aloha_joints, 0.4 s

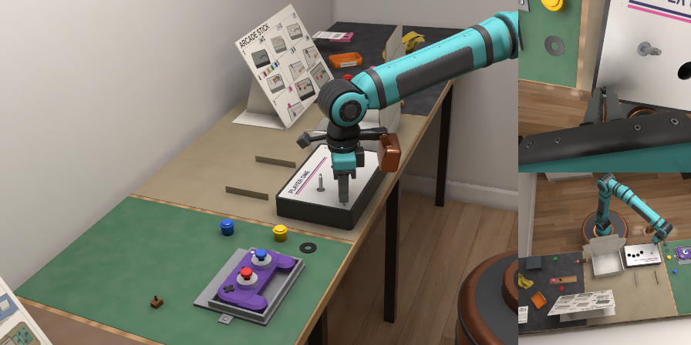R joints -59 2 100 0 77 -162, 381 528 934, 0 0 -100, 65 -76 0, 7. Base. Camera -332 1479 1680, 62 -61 -49, -73 -68 -8
[-1.026, 0.040, 1.746, -0.002, 1.353, -2.825, 0.07, 0.000, 0.000, 0.000]

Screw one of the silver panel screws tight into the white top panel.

[-1.025, 0.038, 1.757, -0.002, 1.344, -2.826, 0.00, 0.000, 0.000, 0.000]
